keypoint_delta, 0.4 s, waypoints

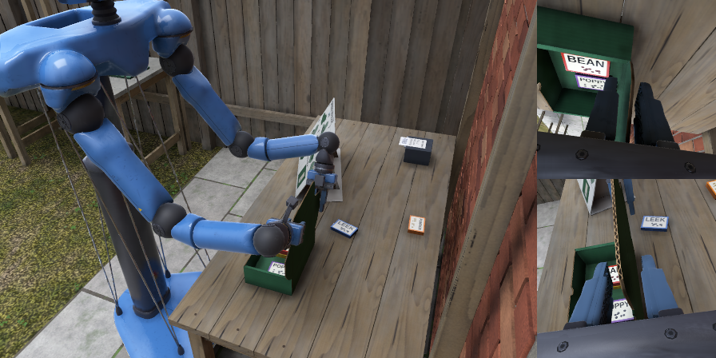R 44 797 915, 32 50 81, 93 1 -37, 32. L 130 910 1135, -19 87 -46, 93 0 -37, 21. Base. Camera 1057, -2 57 82, 100 4 0

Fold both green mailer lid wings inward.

R500500500512500495490500504 L501501500488499504509499496 B500500500
